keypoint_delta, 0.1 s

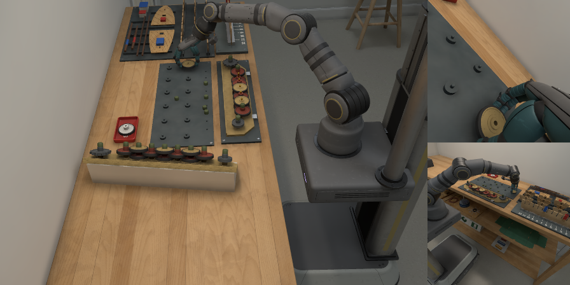R -124 828 1319, 0 100 0, -100 0 -3, 45, tips 13 9 105, 20 67 105, 5 67 105. Base. Camera 1673, -2 68 73, 100 4 0

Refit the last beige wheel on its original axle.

R517481489485501500515501501t500514499i500493499m500492499 B500500500
